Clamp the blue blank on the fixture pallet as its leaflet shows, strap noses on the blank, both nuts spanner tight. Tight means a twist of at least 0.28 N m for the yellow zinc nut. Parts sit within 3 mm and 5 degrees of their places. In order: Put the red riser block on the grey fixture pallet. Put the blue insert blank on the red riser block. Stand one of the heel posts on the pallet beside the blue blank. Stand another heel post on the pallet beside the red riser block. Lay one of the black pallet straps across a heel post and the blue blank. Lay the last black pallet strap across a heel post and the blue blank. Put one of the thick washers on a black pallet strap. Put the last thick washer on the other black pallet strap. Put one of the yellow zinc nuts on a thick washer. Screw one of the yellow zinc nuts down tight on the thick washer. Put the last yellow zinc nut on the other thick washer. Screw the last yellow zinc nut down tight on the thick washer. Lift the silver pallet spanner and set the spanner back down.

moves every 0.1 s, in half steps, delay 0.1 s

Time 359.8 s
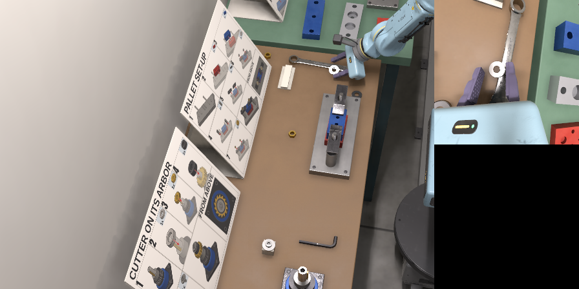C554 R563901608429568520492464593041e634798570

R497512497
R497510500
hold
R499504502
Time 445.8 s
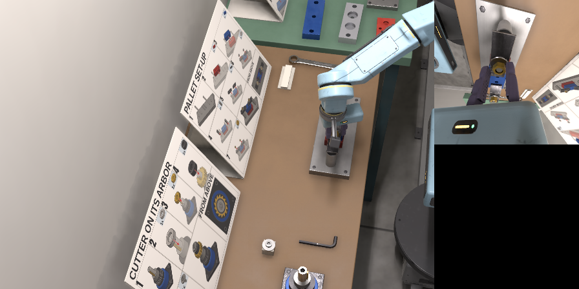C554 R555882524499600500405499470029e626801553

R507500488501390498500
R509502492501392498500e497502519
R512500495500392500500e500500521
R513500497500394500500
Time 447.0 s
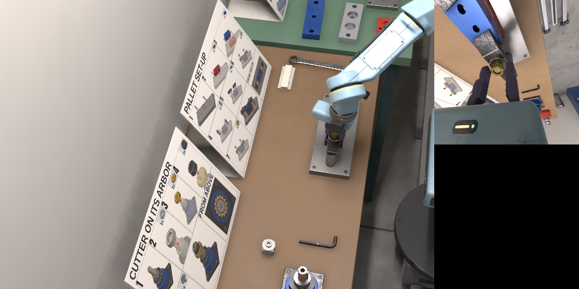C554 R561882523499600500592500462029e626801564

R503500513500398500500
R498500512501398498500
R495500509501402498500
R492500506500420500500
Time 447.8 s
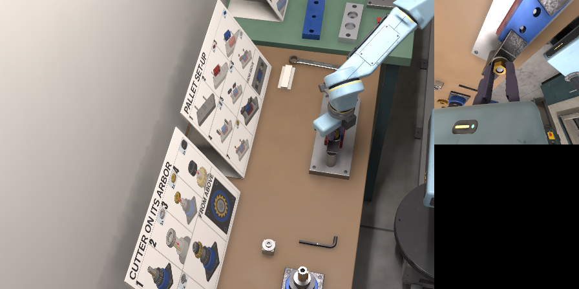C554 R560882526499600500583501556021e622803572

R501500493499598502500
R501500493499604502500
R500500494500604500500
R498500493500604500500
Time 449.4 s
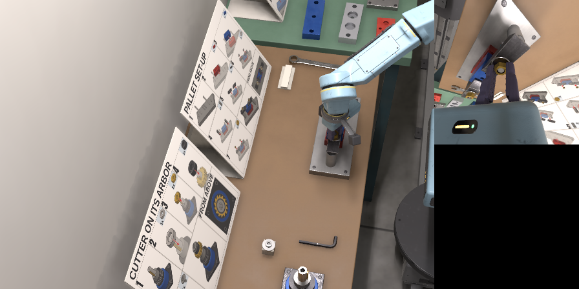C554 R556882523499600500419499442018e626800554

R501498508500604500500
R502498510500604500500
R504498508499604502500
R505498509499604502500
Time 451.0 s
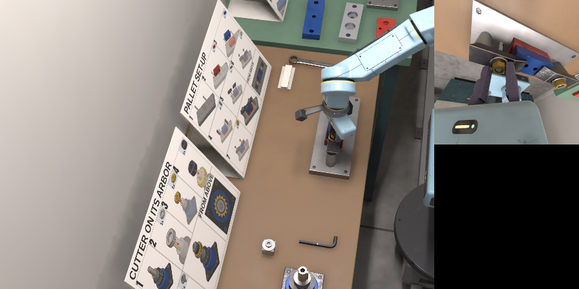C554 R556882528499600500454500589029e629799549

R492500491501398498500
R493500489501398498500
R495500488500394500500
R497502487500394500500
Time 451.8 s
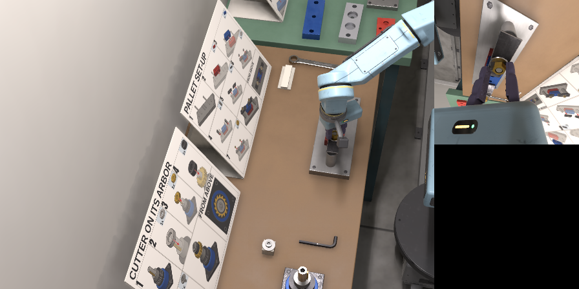C554 R555882523500600500413499450029e625801553

R509500492501392498500
R511500493501392498500
R512502495500392500500
R514502499500394500500
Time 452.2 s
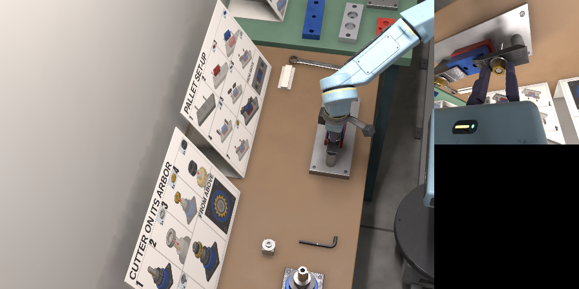C554 R557882522500600500478500402029e625801557

R513500500500394500500
R510500503500398500500
R510500506500398500500
R511500509500398500500e499500526
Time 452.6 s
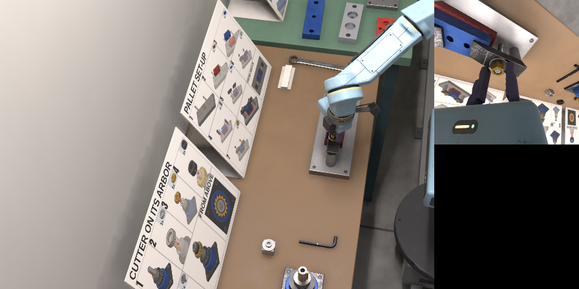C554 R560882522499600500555500416029e625801560

R508500509501396498500
R505500512501398498500
R504500511500396500500
R501500511500398500500
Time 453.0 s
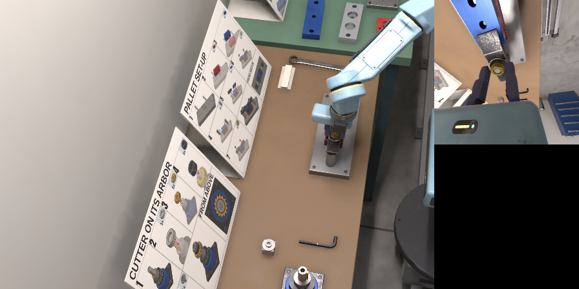C554 R561882524500600500598500481029e625801565

R497502513500398500500
R495502512500402500500
R493500505501420498500e483514527
R493500499501450498471
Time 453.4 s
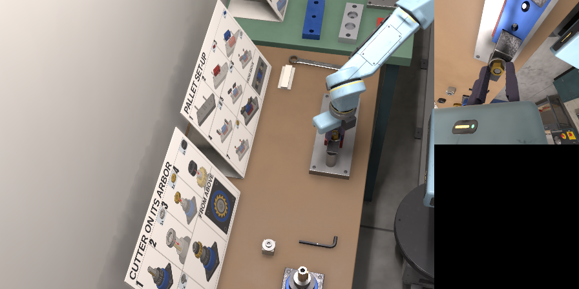C554 R561882527499600500585501553029e624802571

R494500498498502499500
R501500496499546502500
R501500493499580502500
R504500493500600500500
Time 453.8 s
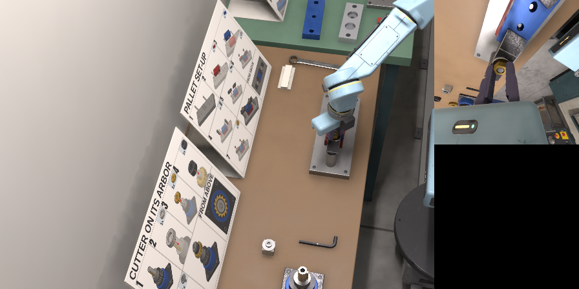C554 R560882526499600500590501544019e622803572

R502500494500604500500
R501500493500604500500
R500500494500604500500
R500498494500606500500
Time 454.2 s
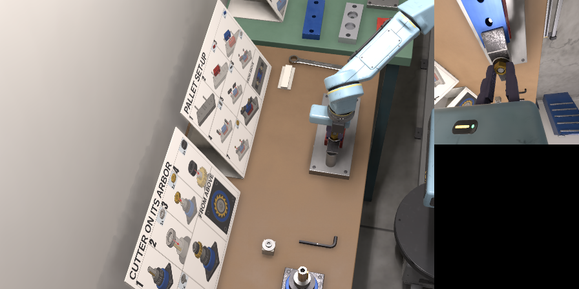C554 R560882524499600500595500467018e624801566

R498498496500606500500
R498498496500606500500
R497498497500606500500
R496498499500606500500
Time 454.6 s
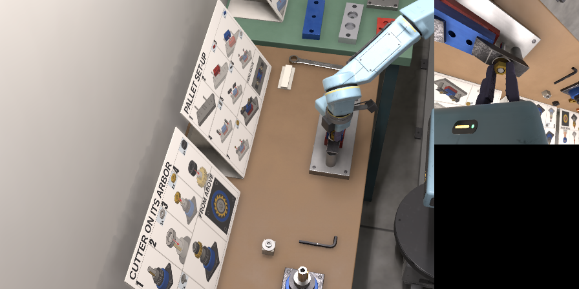C554 R558883523500600500543500410018e625801561

R497498500500604500500
R496498502500606500500
R497498503500606500500
R497498503500606500500e502498491
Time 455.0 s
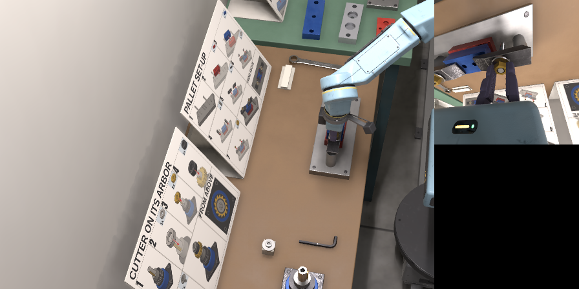C554 R556883523500600500465500406018e625801557

R498498506500604500500
R498498506500606500500
R500496506500604500500
R502496507499604502500
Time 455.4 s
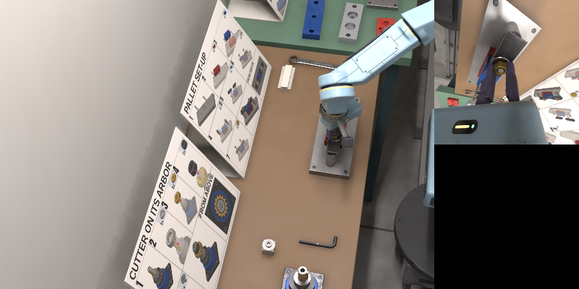C554 R555883524500600500409500458018e625801554

R502496507499606502500
R505496507500606500500
R505496507500606500500
R506496505499606502500
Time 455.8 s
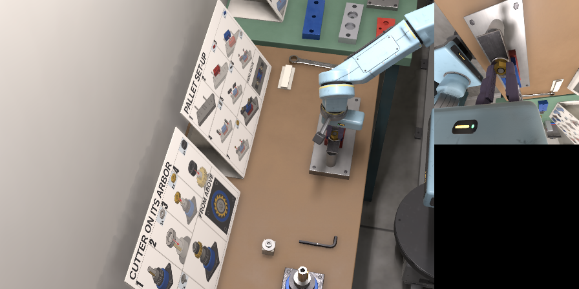C554 R555883526500600500407500536018e627800551

R506496505499604502500
R507496504499602502500
R507496504499584502500
R506496502499562502500
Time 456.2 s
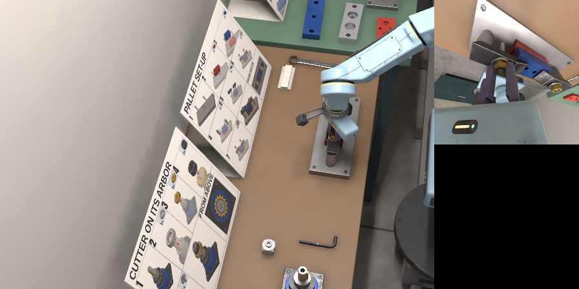C554 R557883527500600500458500591018e629799549

R504496501500534500500
R502496501
hold
hold
R497496503500476500514
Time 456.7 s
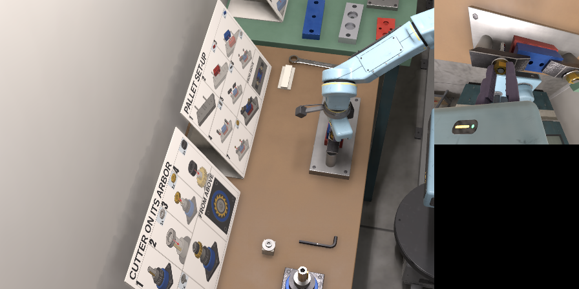C554 R557883527500600500478500598018e630799548

R492496506500448500511
R492498504500422500500
R491502495501404498500e486506517
R492502491501400498500
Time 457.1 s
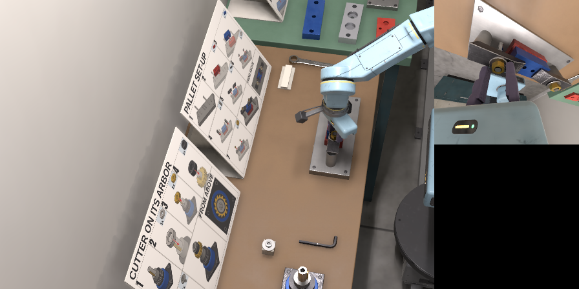C554 R556882528499600500445500584029e629799549

R492500491500396500500
R495500488500396500500
R497500487501392498500
R500502487501392498500
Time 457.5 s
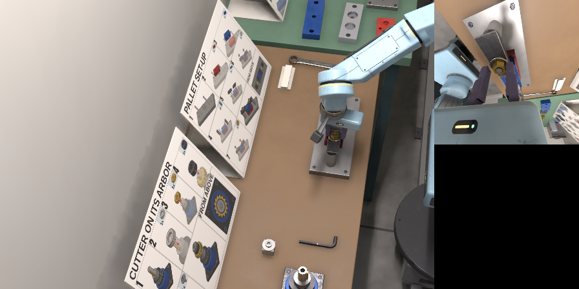C554 R555882526499600500402499520029e626801552

R503500487500392500500
R505500488500392500500
R508500491501394498500
R509500492501392498500
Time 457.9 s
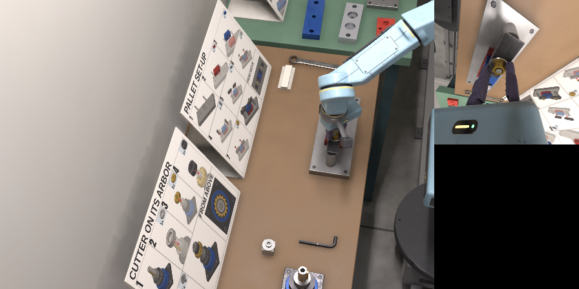C554 R555882523499600500419499442029e625801554

R511500493501390498500
R514502496500392500500e498500522
R514500499500394500500
R512500502500394500500
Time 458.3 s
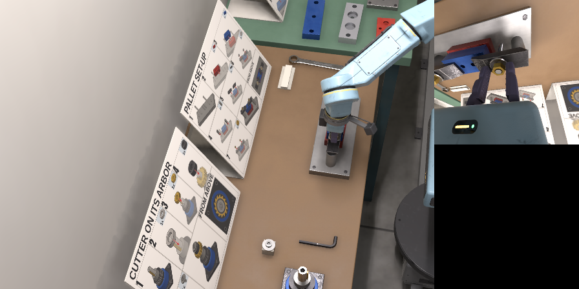C554 R558883521500600500488500401029e625801558

R512500502501396498500
R510500506501398498500
R509500508500396500500
R508500509500398500500
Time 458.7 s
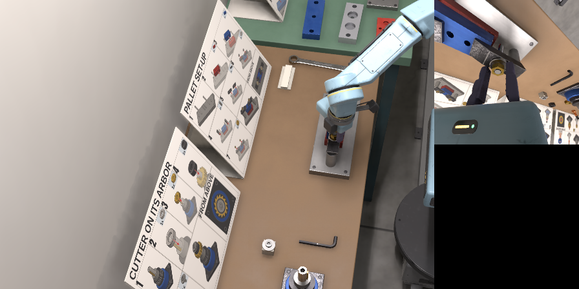C554 R560883522500600500563500422029e625801562

R507500511501398498500
R504500511501398498500e493506530
R501502511498398499500e490508534
R497502513498396499500e490508531
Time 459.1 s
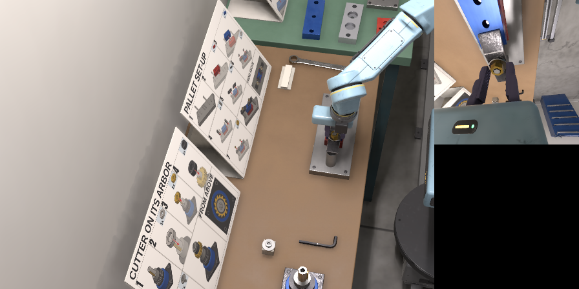C554 R561882524499600501599501490029e625801567

R497500510500402500500e488508527
R493500505500420500500
R490500502500444500471
R493500499500472500500
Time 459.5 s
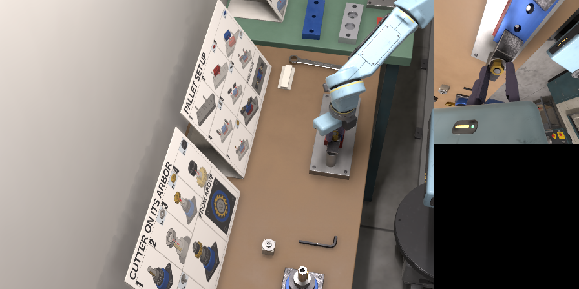C554 R561883527499600500582501558029e622803573

hold
hold
hold
hold
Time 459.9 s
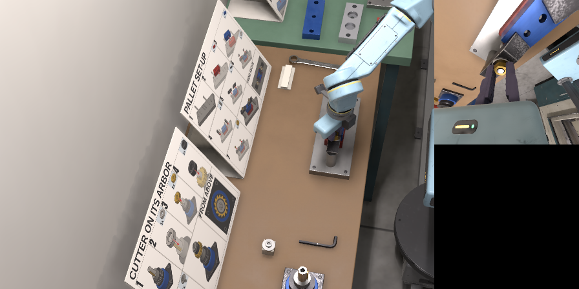C554 R559883526499600500574501568018e621804574

hold
hold
R504500498500524500500
R505500497500550500500
R505500494500576500500
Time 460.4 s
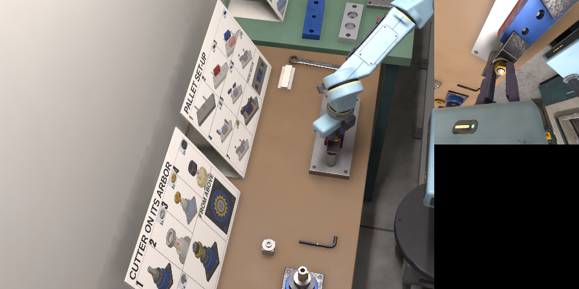C554 R559883526499600500581501558018e621804573

R505500494500596500500
R504500493500604500500
R502500491500608500500
R501498493500608500500
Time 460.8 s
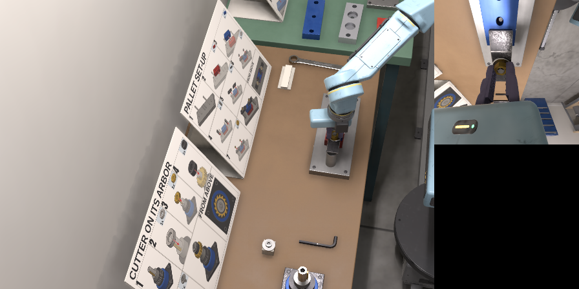C554 R560883525500600500600500492018e623802568

R500498494500606500500
R500498494499606502500
R498498496500606503500
R497498497500588500500
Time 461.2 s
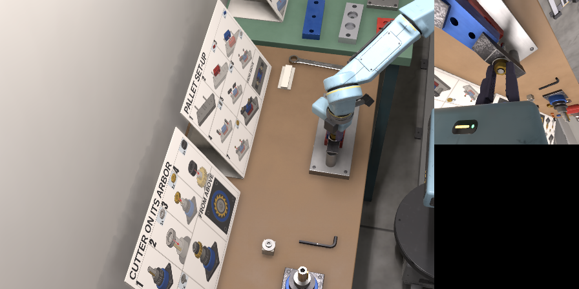C554 R559883523499600499565500424018e625801562

R498498499501562498500
R500498500501542498500
R500498500500538500500
R502498501500538500500
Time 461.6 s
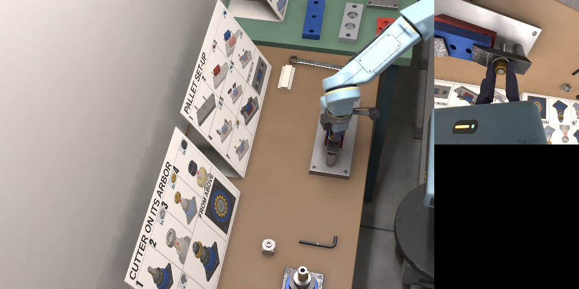C554 R558883523499600500526500403018e625801559

R502498501500536500500
R500498500500548500500
R499498502500576500500e500500494
R497498503500588500500
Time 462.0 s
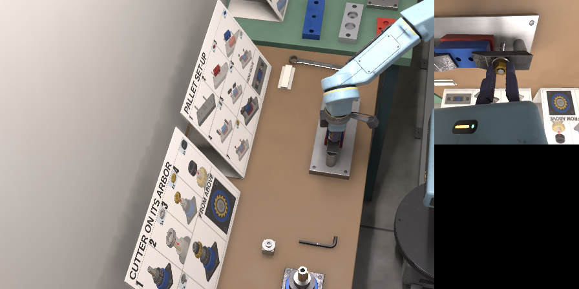C554 R557883523499600500492500400018e625801558

R499498502500568500500
R502498501500548500500
R502498501500540500500
R502496501500538500500
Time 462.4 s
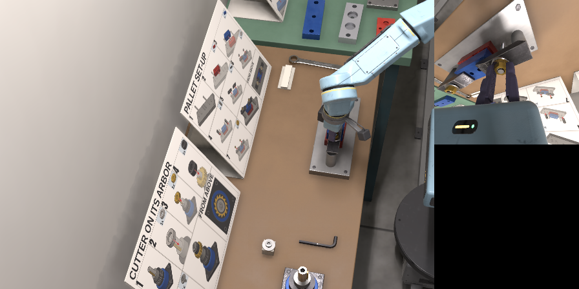C554 R556883523499600500447500415018e625801556

R502496501500538500500
R502496501500542500500
R502496504500566500500
R500496506500592500500
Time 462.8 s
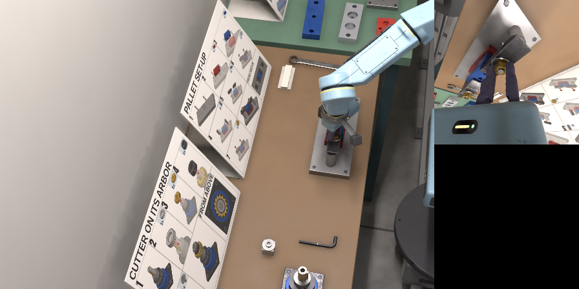C554 R556883524500600500424500435018e625801555

R502496507499604502500
R502496507499608502500
R504496508500608500500
R505496507500606500500
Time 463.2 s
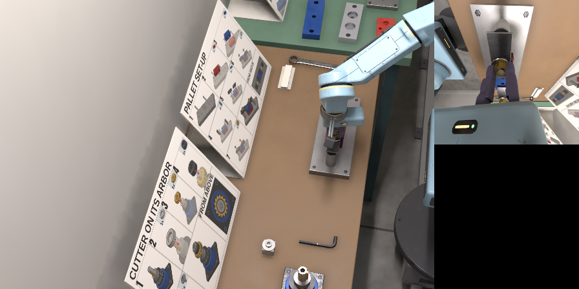C554 R555883525500600500400500506018e626800552

R505496507499592502500
R506496505499572502500
R505496504500546500500
R504496501500524500500
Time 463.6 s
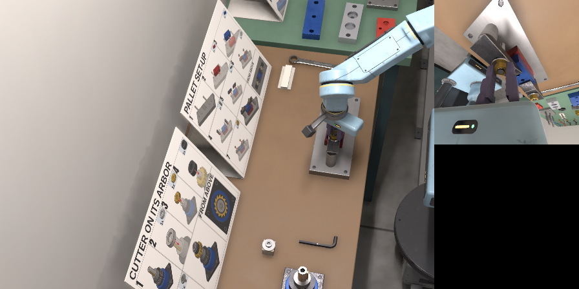C554 R556883526500600500422500562018e628800550

R503496500500514500500
R503496500500512500500
R503496500500510500500
R503496500500510500500
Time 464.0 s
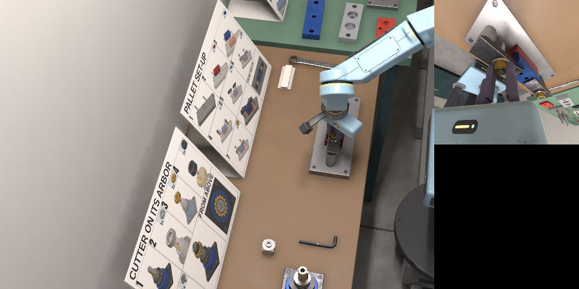C554 R556883527500600500428500570018e628800549

R503496500500516500500
R504496501500524500500
R504496501500528500500
R504496501500528500500
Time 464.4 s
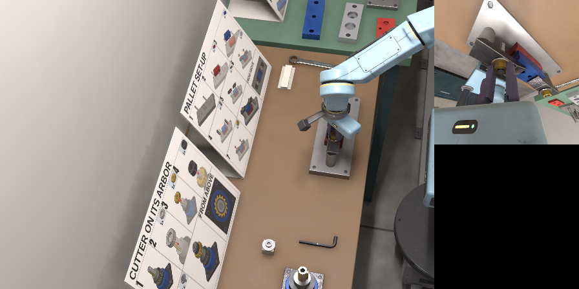C554 R556883527500600500438500578018e628800549

R504496501500528500500
R504496501500526500500
R504496501502526501500
R504496501500528500500
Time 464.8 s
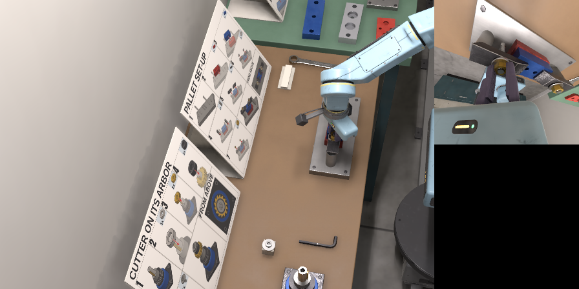C554 R557883527500600500454500589018e629800548

R504496501500528500500
R504496501500528500500
R504496501500528500500
R504496501500528500500
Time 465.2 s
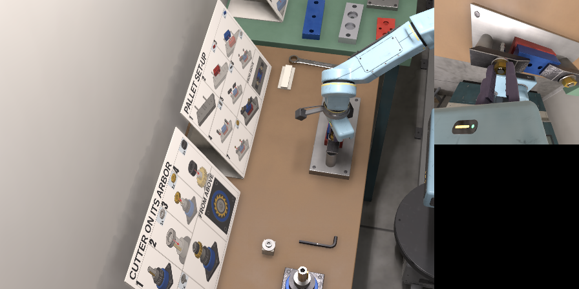C554 R557883527500600500473500596018e630799548

R504496501500528500500
R504496501500528500500
R503496503500526500500e508500484
R503496503500524500500e513500466
